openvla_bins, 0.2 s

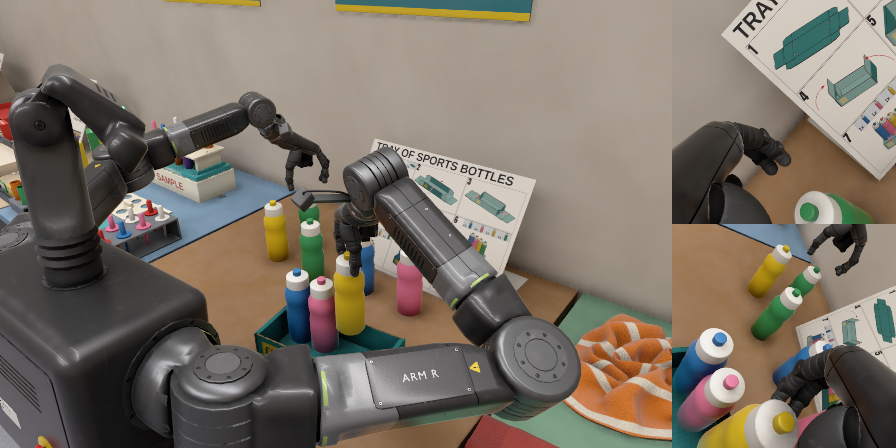R 26 63 892, 4 88 47, -21 -45 86, 34, tips 15 21 124, 24 71 125, 6 68 125, -10 43 56, -22 42 51. L -70 -105 1272, 4 88 48, -85 28 -44, 73, tips 15 -3 124, 24 -90 126, 7 -91 126, -10 -40 66, -22 -40 60. Base. Camera 699, -4 -88 -48

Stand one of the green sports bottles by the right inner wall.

127 130 132 128 128 128 51 128 128 128 128 128 128 128 128 128 128 128 128 128 128 128 128 134 131 128 128 128 172 128 123 128 128 133 128 128 133 128 128 128 128 128 128 128 128 128 128
